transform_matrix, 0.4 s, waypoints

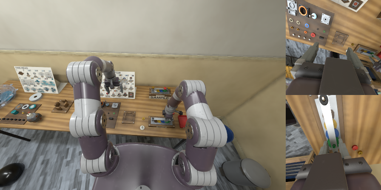R 418 -161 89, 1 1 -100, 100 3 1, 34. L 503 267 306, 0 0 -100, 18 -98 0, 94. Base. Camera 20 6 861, 64 6 -77, 9 -100 0
right matrix: -0.031 0.999 0.006 0.418 0.999 0.031 0.011 -0.161 0.010 0.007 -1.000 0.089; gripper: 0.034
left matrix: 0.984 0.176 -0.003 0.503 0.176 -0.984 -0.001 0.267 -0.003 0.000 -1.000 0.306; gripper: 0.094
base: 0.000 0.000 0.000

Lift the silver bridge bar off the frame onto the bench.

right matrix: -0.034 0.999 0.003 0.418 0.999 0.034 0.009 -0.161 0.009 0.003 -1.000 0.077
left matrix: 0.984 0.176 -0.003 0.503 0.176 -0.984 -0.001 0.268 -0.003 0.000 -1.000 0.306
base: 0.001 -0.001 0.001
